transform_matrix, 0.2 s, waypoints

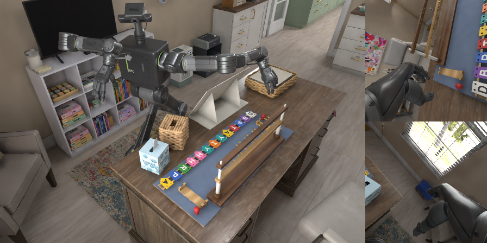R 427 76 1149, 0 0 -100, 100 0 0, 96, tips 15 -12 123, 21 106 124, 4 106 125, -13 107 122, -28 104 102. L -170 761 1010, -18 29 -94, -85 -53 0, 34, tips 15 -22 124, 24 -71 125, 6 -72 125, -10 -40 66, -21 -39 60. Base. Camera 1261 888 1838, -70 -35 -62, -43 90 -1
right matrix: -0.001 1.000 -0.002 0.427 1.000 0.001 -0.004 0.076 -0.004 -0.002 -1.000 1.149; gripper: 0.096; thumb: 0.015 -0.012 0.123; index: 0.021 0.106 0.124; middle: 0.004 0.106 0.125; ring: -0.013 0.107 0.122; little: -0.028 0.104 0.102
left matrix: 0.500 -0.847 -0.179 -0.170 -0.796 -0.531 0.289 0.761 -0.340 -0.002 -0.940 1.010; gripper: 0.034; thumb: 0.015 -0.022 0.124; index: 0.024 -0.071 0.125; middle: 0.006 -0.072 0.125; ring: -0.010 -0.040 0.066; little: -0.021 -0.039 0.060
base: 0.000 0.000 0.000

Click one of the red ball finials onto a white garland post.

right matrix: -0.001 1.000 -0.003 0.428 1.000 0.001 -0.005 0.076 -0.005 -0.003 -1.000 1.149
left matrix: 0.503 -0.845 -0.181 -0.169 -0.794 -0.534 0.290 0.761 -0.342 -0.002 -0.940 0.946; thumb: 0.015 -0.022 0.125
base: 0.000 0.000 0.001
